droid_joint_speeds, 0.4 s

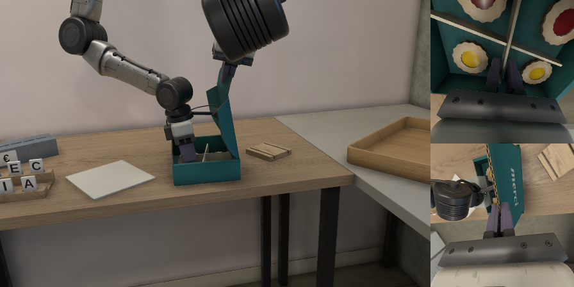R joints 9 32 -59 122 41 -81 -7, 237 -51 1047, -13 39 -91, 93 -26 -24, 2. L joints -20 4 -47 86 -17 -63 36, 142 1 838, 14 -4 -99, -27 -96 0, 13. Torso joints 652. Base. Camera -139 -894 1181, 35 88 -32, 92 -39 -4

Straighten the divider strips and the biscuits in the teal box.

[0.00, 0.00, 0.00, 0.00, 0.00, 0.00, 0.00, 1.00, 0.02, -0.02, 0.01, -0.01, 0.00, -0.01, 0.00, 0.58, 0.000, 0.000, 0.000, 0.000]
